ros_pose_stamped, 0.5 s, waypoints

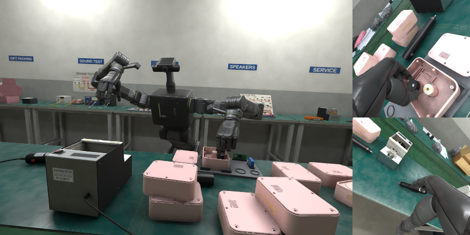R 572 -112 234, 0 0 -100, 98 18 0, 96, tips 15 -12 123, 21 106 124, 4 106 125, -13 107 122, -28 104 102. L 579 402 55, 0 -1 -100, -98 17 0, 13, tips 15 -27 124, 15 -66 126, 7 -45 63, -10 -43 56, -22 -42 51. Base. Camera 1221 432 303, -93 -32 -17, -33 94 5
right_pose: {position: {x: 0.5717, y: -0.1117, z: 0.2340}, orientation: {x: -0.642, y: -0.767, z: 0.000, w: 0.000}}
right_gripper: {position: 0.0960}
right_thumb: {thumb_x: 0.0150, thumb_y: -0.0121, thumb_z: 0.1231}
right_index: {index_x: 0.0211, index_y: 0.1057, index_z: 0.1242}
right_middle: {middle_x: 0.0039, middle_y: 0.1064, middle_z: 0.1253}
right_ring: {ring_x: -0.0125, ring_y: 0.1067, ring_z: 0.1216}
right_little: {little_x: -0.0282, little_y: 0.1044, little_z: 0.1022}
left_pose: {position: {x: 0.5786, y: 0.4019, z: 0.0553}, orientation: {x: 0.643, y: -0.766, z: 0.003, w: 0.000}}
left_gripper: {position: 0.0129}
left_thumb: {thumb_x: 0.0147, thumb_y: -0.0274, thumb_z: 0.1244}
left_index: {index_x: 0.0149, index_y: -0.0657, index_z: 0.1257}
left_middle: {middle_x: 0.0067, middle_y: -0.0449, middle_z: 0.0628}
left_ring: {ring_x: -0.0099, ring_y: -0.0432, ring_z: 0.0557}
left_little: {little_x: -0.0218, little_y: -0.0420, little_z: 0.0510}
base: {forward: 0.0000, left: 0.0000, turn_left: 0.000}

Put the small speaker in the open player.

right_pose: {position: {x: 0.5716, y: -0.1117, z: 0.2340}, orientation: {x: -0.642, y: -0.767, z: 0.000, w: 0.000}}
right_thumb: {thumb_x: 0.0149, thumb_y: -0.0120, thumb_z: 0.1231}
right_index: {index_x: 0.0211, index_y: 0.1056, index_z: 0.1242}
right_middle: {middle_x: 0.0039, middle_y: 0.1063, middle_z: 0.1253}
right_ring: {ring_x: -0.0126, ring_y: 0.1067, ring_z: 0.1216}
right_little: {little_x: -0.0282, little_y: 0.1043, little_z: 0.1022}
left_pose: {position: {x: 0.5784, y: 0.4023, z: 0.0504}, orientation: {x: 0.643, y: -0.766, z: 0.003, w: 0.000}}
left_gripper: {position: 0.0000}
left_thumb: {thumb_x: 0.0162, thumb_y: -0.0359, thumb_z: 0.1223}
left_index: {index_x: 0.0163, index_y: -0.0571, index_z: 0.1232}
left_middle: {middle_x: 0.0066, middle_y: -0.0445, middle_z: 0.0631}
left_ring: {ring_x: -0.0100, ring_y: -0.0434, ring_z: 0.0555}
left_little: {little_x: -0.0214, little_y: -0.0420, little_z: 0.0510}
base: {forward: 0.0001, left: 0.0000, turn_left: 0.000}
